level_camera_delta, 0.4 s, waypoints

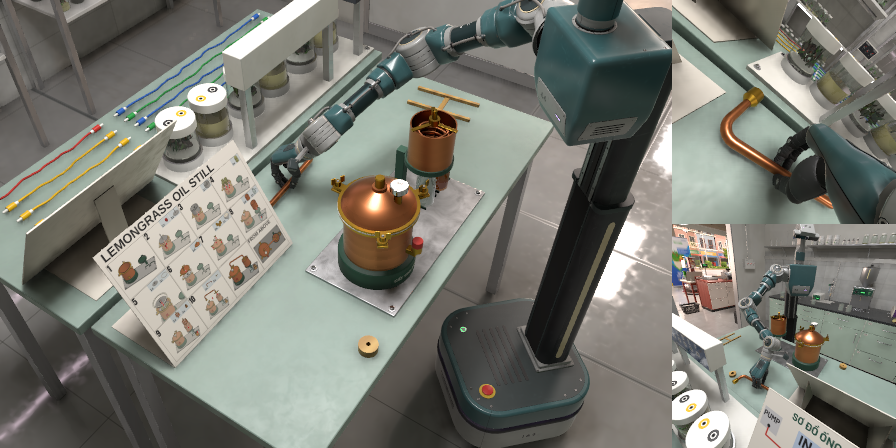R -142 1230 1314, 0 100 1, -86 0 51, 10, tips 14 33 124, 24 58 125, 6 58 125, -10 41 57, -22 41 52. Base. Camera 1250, -1 73 69, 100 1 0

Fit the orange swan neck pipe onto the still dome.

R514466501496500494490t503524491i498486495m499491495r499501499l500500500 B500500500
